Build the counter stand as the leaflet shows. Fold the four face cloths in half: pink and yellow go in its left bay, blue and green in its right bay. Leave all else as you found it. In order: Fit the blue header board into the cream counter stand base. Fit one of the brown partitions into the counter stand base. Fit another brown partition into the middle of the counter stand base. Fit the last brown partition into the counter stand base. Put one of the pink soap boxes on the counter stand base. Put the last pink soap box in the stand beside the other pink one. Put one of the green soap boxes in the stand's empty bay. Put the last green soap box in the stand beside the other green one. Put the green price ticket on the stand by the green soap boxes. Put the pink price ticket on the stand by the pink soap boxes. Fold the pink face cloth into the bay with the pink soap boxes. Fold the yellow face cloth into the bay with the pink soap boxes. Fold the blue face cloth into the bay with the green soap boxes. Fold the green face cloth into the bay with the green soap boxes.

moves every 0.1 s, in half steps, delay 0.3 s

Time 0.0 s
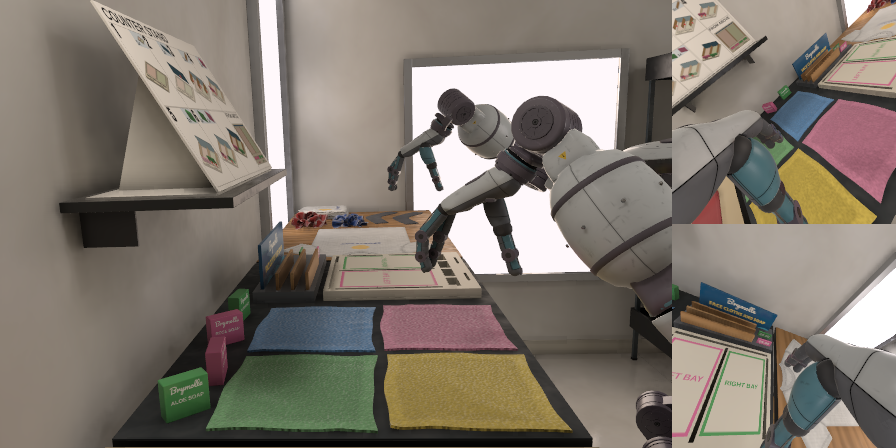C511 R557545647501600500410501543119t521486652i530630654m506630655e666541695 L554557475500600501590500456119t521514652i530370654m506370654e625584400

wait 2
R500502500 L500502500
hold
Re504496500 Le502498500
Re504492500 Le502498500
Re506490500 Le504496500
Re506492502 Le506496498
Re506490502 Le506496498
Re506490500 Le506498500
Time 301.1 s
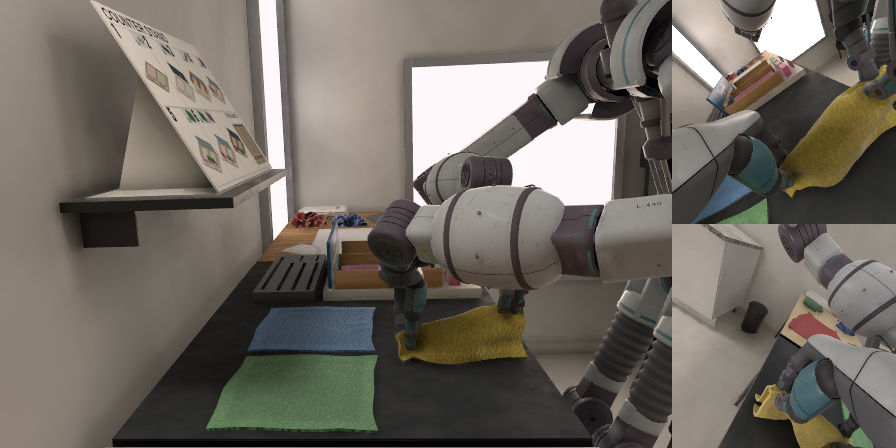C511 R577581489500600499493499400001t522548651i529570654m506569653e571542628 L531596492500600501493501400000t522456654i530435656m506436655e611529397

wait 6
R500498500 L500494500
R500494500 L500488500
R500490500 L498480500
R500490500 L500476500
R500488500 L498472500
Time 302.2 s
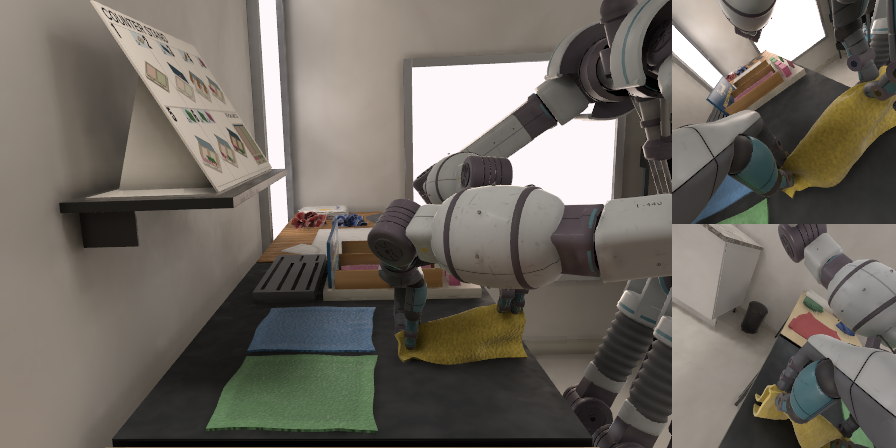C511 R577580489500600499493499400001t522548651i529570654m506569653e571542628 L531595492500600501493501400000t522457654i531437655m506436655e611529397

R500488500 L498470500
R498486500 L498470500
R498486500 L500472500
R500484500 L500472500
R500482500 L500472500
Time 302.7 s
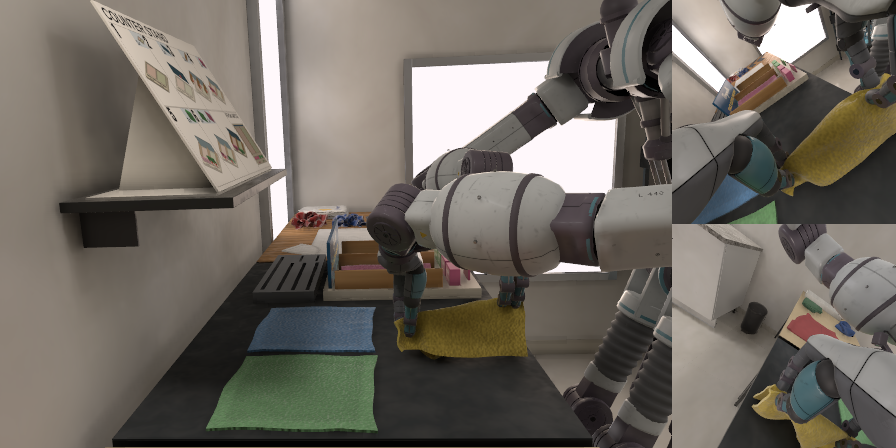C511 R577577489500600498493499400001t522548651i529570654m506569653e570541628 L530588492500600501493501400000t522457654i531437655m506436655e611526396

R500480500 L498470500e494482493
R500478500 L498468500
R500476500 L498466498
R500476500 L500468500
R500476498 L500468500
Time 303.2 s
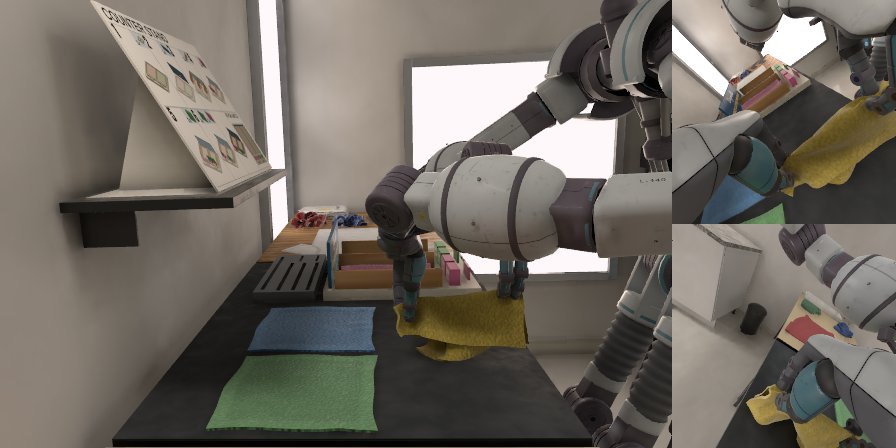C511 R577573489500600499493499400001t522548651i529570654m506569653e568539628 L530580492500600501493501400000t522457654i531437655m506436655e610523395

R500478500 L500466500
R500478500 L498466500
R500478500 L498464500
R500476498 L500466500
R500476500 L500464500
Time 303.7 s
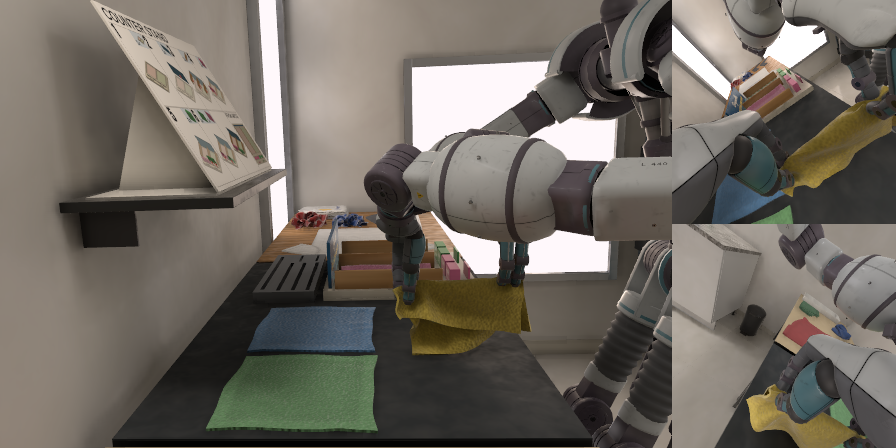C511 R577567489500600499493499400001t522548651i529570654m506569653e566537627 L530572492500600501493501400000t522457654i531437655m506436655e609520394

R500478500 L500466500
R500478500 L498464500
R500478500 L500466500
R500476500 L500466500
R500480500 L500468500
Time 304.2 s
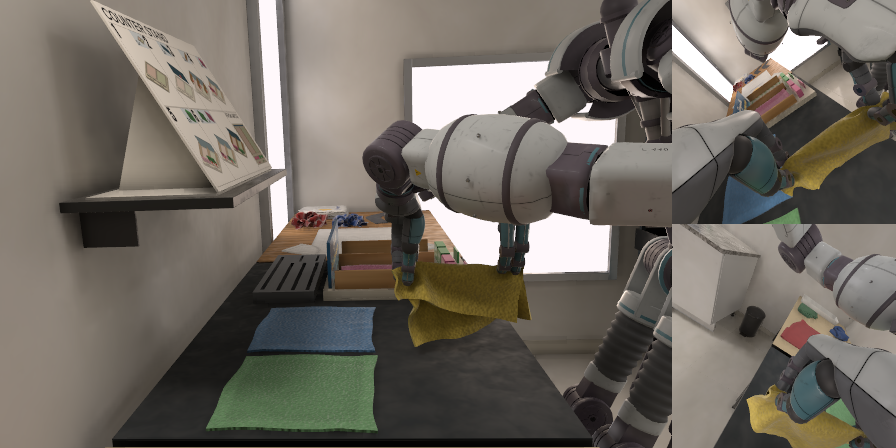C511 R576561489500600498493499400001t522548651i529570654m506569653e564534626 L530563492500600501492501400000t522457654i531437655m506436655e608517393

R500482500 L498472500
R500488500 L500480500
R500492500 L500488500
hold
hold
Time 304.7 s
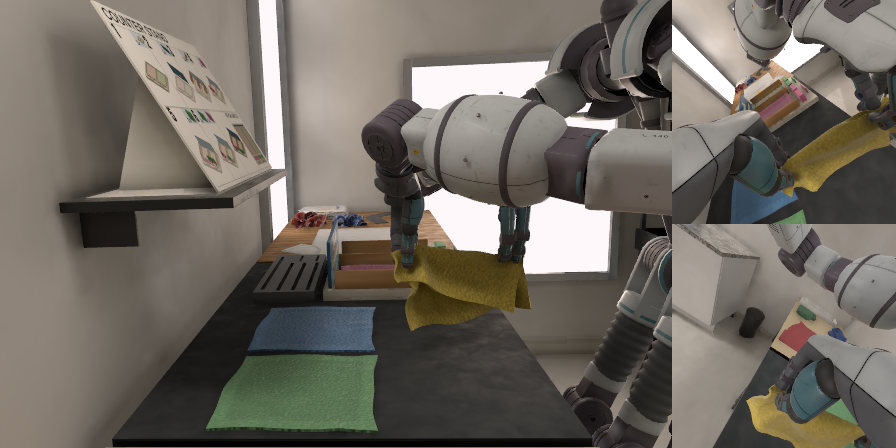C511 R576556489500600498493498400001t522548651i529570654m506569653e563532625 L530556492500600501492501400000t522457654i531437655m506436655e606515393

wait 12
R496498501 L496496501
R493498504 L492494502
R487498505 L487490505
R483498506 L485490505
R481496506 L483488506
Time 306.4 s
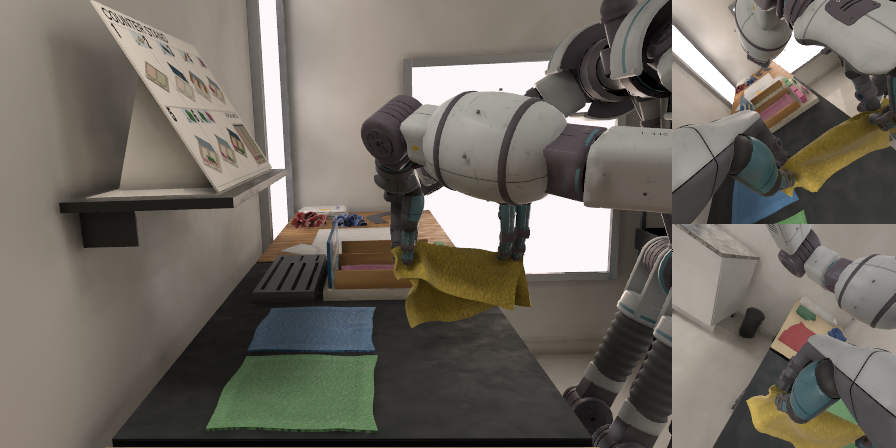C511 R576556489500600499493499400001t522548651i529570654m506569653e563531625 L529555492500600501492501400000t522457654i531437655m506436655e606515393

R481496506 L483488506
R483498506 L483488506
R483500506 L482490504
R486504503 L485496497
R488510501 L488502492
